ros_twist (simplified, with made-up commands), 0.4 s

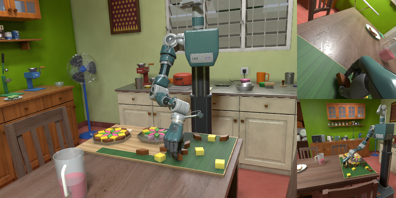R 615 -67 791, 0 1 -100, 98 -20 0, 13, tips 15 25 125, 15 63 125, 6 43 72, -10 40 64, -21 39 57. Base. Camera 1658 109 1302, -94 -27 -22, -26 96 -6

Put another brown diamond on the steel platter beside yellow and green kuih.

twist: {linear: {x: -0.089, y: -0.041, z: 0.081}, angular: {x: 0.00, y: 0.03, z: 0.29}}
gripper: {position: 0.010}
thumb: {thumb_x: 0.000, thumb_y: 0.000, thumb_z: 0.000}
index: {index_x: 0.000, index_y: 0.000, index_z: 0.000}
middle: {middle_x: 0.000, middle_y: 0.000, middle_z: 0.000}
ring: {ring_x: 0.000, ring_y: 0.000, ring_z: 0.000}
little: {little_x: 0.000, little_y: 0.000, little_z: 0.000}
cmd_vel: {linear: {x: 0.000, y: 0.000}, angular: {z: 0.000}}
